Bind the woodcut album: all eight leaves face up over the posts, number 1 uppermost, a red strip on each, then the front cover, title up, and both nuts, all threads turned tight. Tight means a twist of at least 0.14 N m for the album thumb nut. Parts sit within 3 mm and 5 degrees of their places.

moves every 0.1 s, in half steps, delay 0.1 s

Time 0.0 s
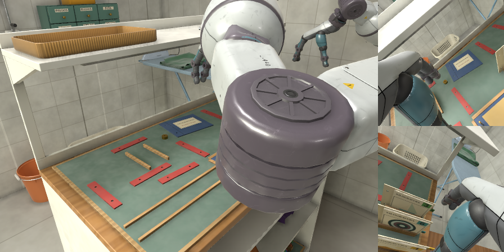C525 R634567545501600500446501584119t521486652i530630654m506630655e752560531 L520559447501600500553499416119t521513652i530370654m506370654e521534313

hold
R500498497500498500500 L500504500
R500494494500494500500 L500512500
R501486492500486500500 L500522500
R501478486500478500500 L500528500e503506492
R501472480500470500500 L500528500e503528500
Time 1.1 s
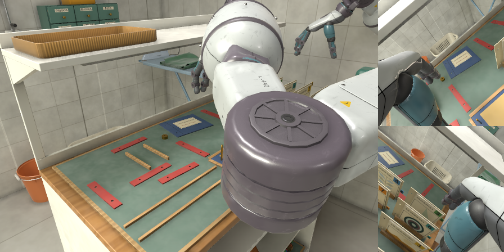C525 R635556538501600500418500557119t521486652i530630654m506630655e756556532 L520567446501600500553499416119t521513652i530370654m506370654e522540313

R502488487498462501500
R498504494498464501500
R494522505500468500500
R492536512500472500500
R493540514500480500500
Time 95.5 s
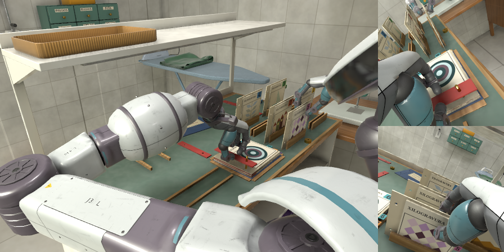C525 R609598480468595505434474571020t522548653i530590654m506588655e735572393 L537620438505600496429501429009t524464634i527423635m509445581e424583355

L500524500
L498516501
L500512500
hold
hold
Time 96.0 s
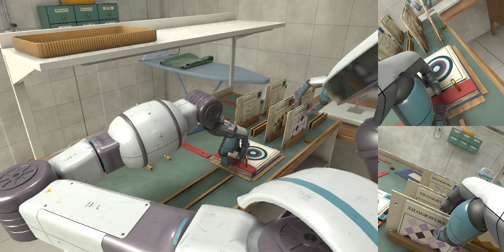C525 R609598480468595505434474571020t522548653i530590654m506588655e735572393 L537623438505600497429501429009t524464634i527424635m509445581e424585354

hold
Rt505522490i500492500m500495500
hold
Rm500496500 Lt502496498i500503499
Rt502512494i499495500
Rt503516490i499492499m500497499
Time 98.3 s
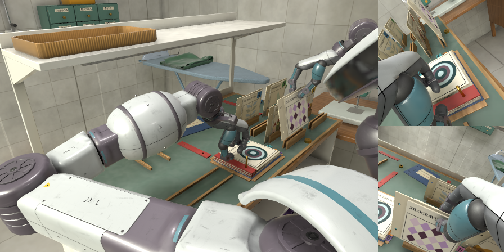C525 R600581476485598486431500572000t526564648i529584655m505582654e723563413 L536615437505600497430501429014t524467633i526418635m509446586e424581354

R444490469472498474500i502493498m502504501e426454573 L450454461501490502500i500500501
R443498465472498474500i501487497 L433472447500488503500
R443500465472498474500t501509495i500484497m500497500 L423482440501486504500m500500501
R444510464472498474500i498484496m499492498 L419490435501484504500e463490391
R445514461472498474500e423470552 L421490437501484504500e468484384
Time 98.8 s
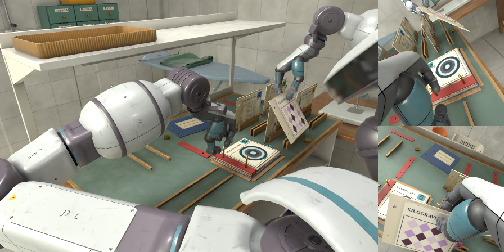C525 R587579466508591460434535567000t526567646i532586655m507589656e703552432 L522605426503600499437501422014t524466633i526418636m509446592e416575337

R446520460472500474500e420470549 L427490441500486503500
R448524458473500476500 L438492451500488503500
R450536461470498475500 L456496464500490503500
R451542466470498475500 L474498480500494503500
R455548473470498475500 L488500492
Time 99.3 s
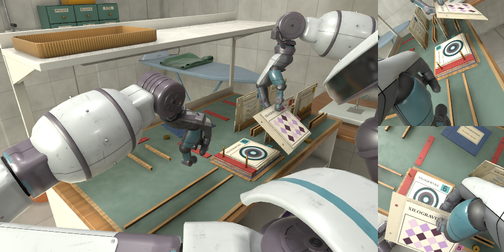C525 R573585454530572437447567551000t526566647i530585655m506585655e678547447 L504602411500600501448500415014t524466633i526418636m509446593e410573310

R456550480470498475500e418508537
R457552493473500476500e416508534
R454552508473500476500
R450548531475498477500
R444542549476498479500
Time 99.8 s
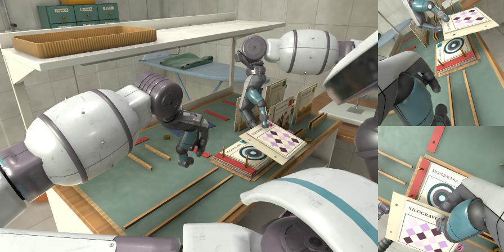C525 R563596450543548423463587533000t526566647i530585655m506585655e660549455 L503603411499600500448500415014t524466633i526418636m509446593e410573309

R444532557479498482500e389514522
R450522555483498486500e396490514 L500500500
R463510543489500491500e420488506
R477504525496500495500e454498503
R492502512e480500502
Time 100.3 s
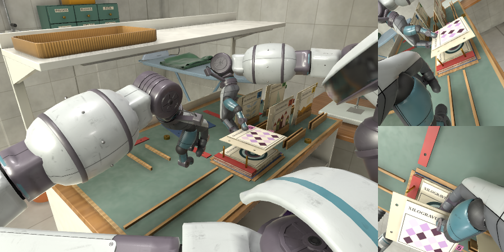C525 R549603463549526417476596516000t526566647i530585655m506585655e633552460 L503603411499600500448500415014t524466633i526418636m509446593e410572309

hold
R501500502500500500500
hold
hold
R500500500502500499500
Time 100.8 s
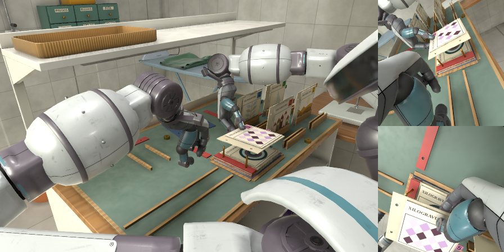C525 R548603465549525417477596515000t526566647i530585655m506585655e630552460 L503603411500600500448500415014t524466633i526418636m509446593e410572309

R498504501503502497500
R497510503506504495500
R497514503509506495500
R496516501509504495500
R496516501507504496500
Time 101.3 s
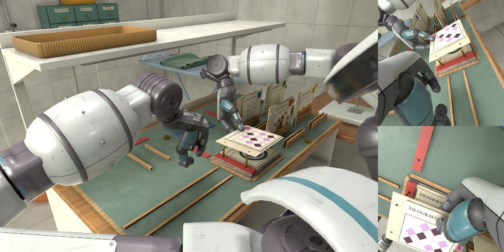C525 R548605465548527416480596520000t526566647i530585655m506585655e630552460 L503603411500600500448500415014t524466633i526418636m509446593e410572309

R497514500505502496500
R500510500
R500506500502500499500i500495499m500498499
R500504500i500492499m500497499
Ri500489498m500495498
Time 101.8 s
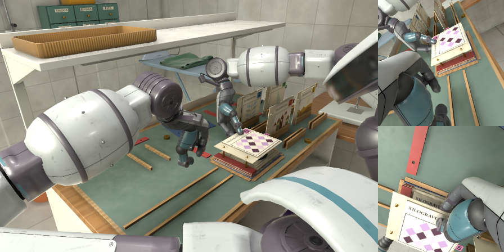C525 R547609466547529417484596524000t526566647i530586655m506585655e629552460 L503603411500600500448500415014t524466633i526418636m509446593e410572309

Rt501509495i499485497m500494498
Ri499483496m500492497
Rt501509495i499482495m500492497
hold
R500500500502500499500
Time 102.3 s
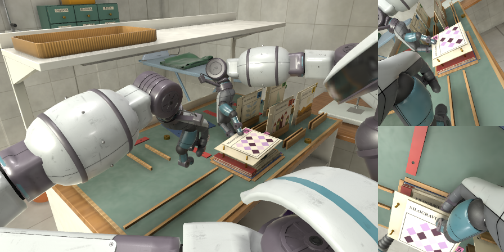C525 R547609466547529417484596524000t526565647i529584655m505583654e629552460 L503603411500600500448500415014t524466633i526418636m509446593e410572309

R499502498503500495500
R497502497506500492500e488480495
R496504495509500489500e483468493
R496502495511500488500e482464492
R496504495511500488500
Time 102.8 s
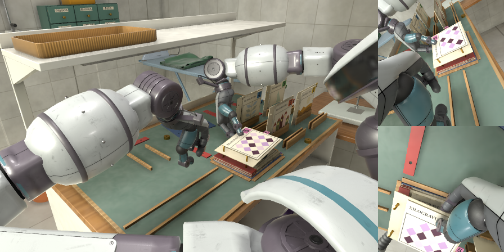C525 R547610465549530418490595529000t526564647i529584655m505583654e626547459 L503603411500600500448500415014t524466633i526418636m509446593e410573309

R496502498509500492500e489478494
hold
R500500500502500499500
hold
hold
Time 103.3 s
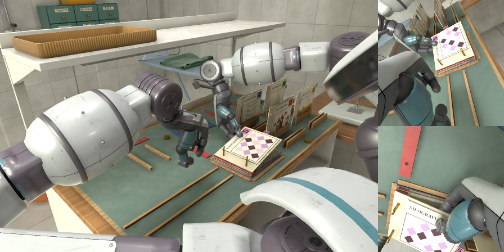C525 R546610465550532420495594534000t526564647i529584655m505583654e624544459 L503603411500600500448500415014t524466633i526418636m509446593e410573309

Rt497486506i500506500m500508500
R500500500t493469509i500511500m500511499
Rt492463509
Rt495479504i500508500m500509500
Rt501503499i500498500m500509501
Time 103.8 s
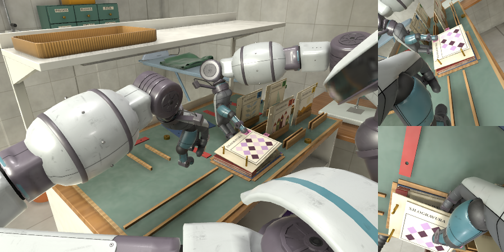C525 R546610464550532420495594534040t519532656i529595655m505589653e624544459 L503602411500600500448500415014t524466633i526418636m509446593e410572309

Rt503515498i500495500m500508503
Rt503514497i500494500m500505503
Rm500502503
Rt501504499m500500503
Ri500498500m500499502
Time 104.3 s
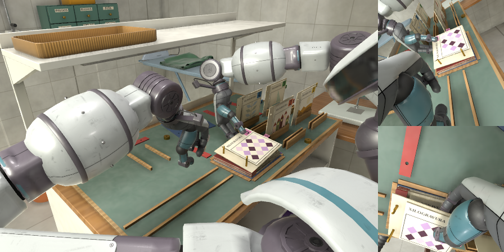C525 R546610465550532420495594534022t522547653i529589655m505590656e624544459 L503603411500600500448500415014t524466633i526418636m509446593e410573309

Ri500499500m499498500
Rm499498497
Rm499501497
R497500503500502500500m500504497 L501502510
R494500508500504500500m501505497 L501504523500502500500
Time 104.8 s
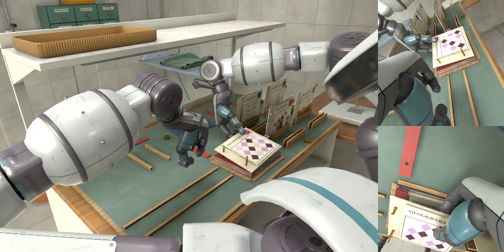C525 R546610465550532420495594534019t522548653i529588655m504587654e624544459 L503603411500600500448500415014t524466633i526418636m509446593e410573309

R486502517500506500500m502505498 L501510544500506500500
R480502523500508500500m502504501 L501516565500508500500
R475502530500512500500m502502504 L501520584500510500500e511510570
R472496532498514501500m500496503 L501520592502512499500e516512576
R477486528497516503500m499496502 L502520594502512499500e519514576
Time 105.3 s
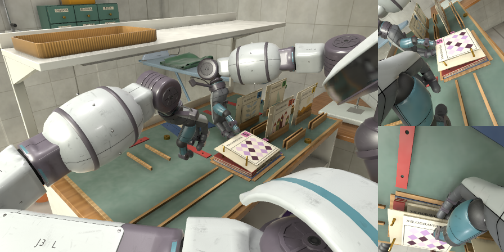C525 R541610470544532416498594535022t522548654i529588655m507593654e620546459 L503606427500600500442500418014t524466633i526418636m509446593e412575321

R486478520500516506500m497493500 L504520595502512499500e520514575
R507480499504514510500i500501500m498496499 L504520595503512500500
R531486478506510513500m500499499 L504520595503512500500
R555488457512504516500e611470490 L505518594503512500500
R568488444519498518500e630466482 L504516590503510500500
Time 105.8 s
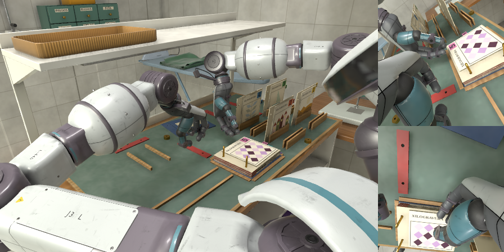C525 R544606469531539413492592539019t522548654i529589655m505587654e632543458 L504612455501600500432501427014t524466633i526418636m509446593e420580346

R568476444523496520500e634466473 L502522575501508502500
R563458453524494521500m500501501e621468468 L500528561501508502500
R549442473527494522500e603468466 L500536537
R537432494528494523500i501500499m500501500e584470466 L499538520503502500500
R526424514528492523500t499500500e570482471 L498528507
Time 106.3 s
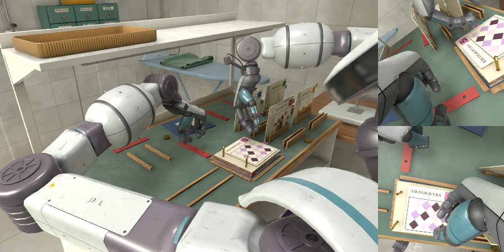C525 R558596460525564427473577558020t522548654i529589655m505589655e662534450 L505620469501600500428501431014t524466633i526418636m509446593e425584357

R521422530528492523500e559504480 L497520500
R521426545525492523500i500501500e551514485
R523432560525492523500e546524489
R527442570528494523500e542526490 L501500502
R527450577528494523500e545518485
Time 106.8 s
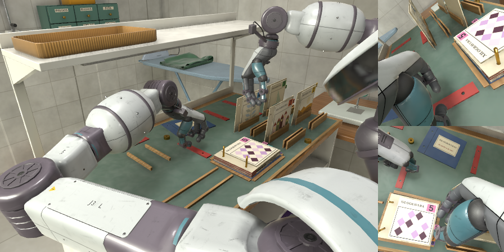C525 R563579471515582445456555571021t521548654i530590654m505589654e673536446 L504622469501600501428501431014t524466633i526418636m509446593e425585356

R529458581528492523500
R526466584528492523500
R521478582528492523500
R517490581528492523500
R515502578528492523500e538528486
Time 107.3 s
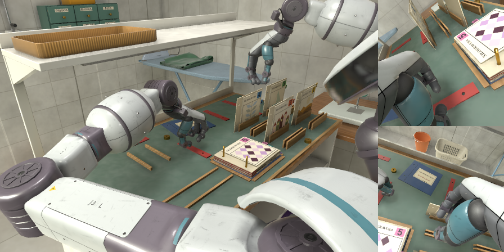C525 R569571494499595469442525578021t521548654i530590654m505589654e684541443 L504622469501600501428501431014t524466633i526418636m509446593e425585356

R512512572528492523500e538532486
R513522563527494524500e539536484
R513530555527494524500
R514540546528494523500
R513544536525494523500
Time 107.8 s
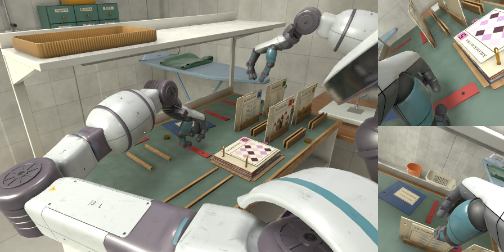C525 R572575512480598493435492576021t521548654i530590654m505589654e693550439 L504622469501600501428501431014t524466633i526418636m509446593e425585356

R511546525519494518500
R506544513513496512500
R501536507508498506500
R500524503
hold
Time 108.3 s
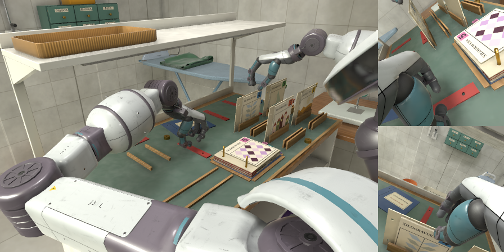C525 R573585518469595505434475571021t521548654i530590654m505589654e701560435 L505622469501600501428501431014t524466633i526418636m509446593e425585356

R499504498
R500502500
hold
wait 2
R500504500 L500504500
R500510500 L500510500
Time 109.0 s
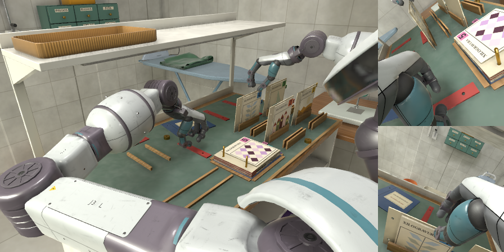C525 R573586518469595505434475571021t521548654i530590654m505589654e702560435 L504622469501600501428501431014t524466633i526418636m509446593e425585356

R500518500501500502500 L502520499
R498526501e506504498 L502524499
R500532503e504504499 L500524500
R501532502e503506497 L500520500
R502534499 L500516500
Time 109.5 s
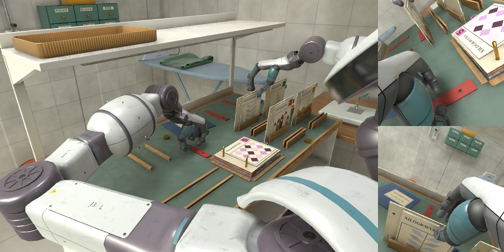C525 R573591518468595506434474571021t521548654i530590654m505589654e702561435 L505627469501600501428501431014t524466633i526418636m509446593e425587356

R500526500 L500506500
R500520500
R500512500
Li500499500
R500502500
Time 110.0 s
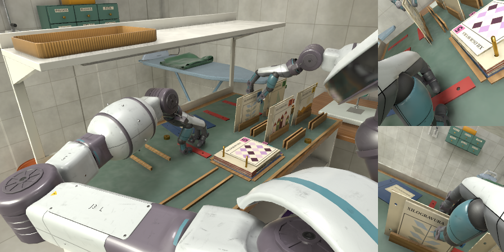C525 R573598518468595505434474571021t521548654i530590654m505589654e703564434 L505629469501600501428501431014t524466633i526418635m509446593e425588356

hold
hold
Rt505522490i500492500m500495500
hold
hold
Rt503512493i500496500
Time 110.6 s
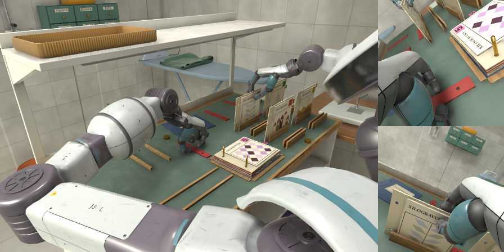C525 R573598518468595505434474571001t525564647i530586655m505585654e703564434 L505629468501600501428501431014t524466633i526418635m509446593e425588356

Rt504516490i500492499m501497500
Rt505520487i500489499m501495500
Rt506523484i499486497m501493499
Rt505524483i499484496m501491498 Lt500499500
Rt504523485i499482496m500489497
Li499500501
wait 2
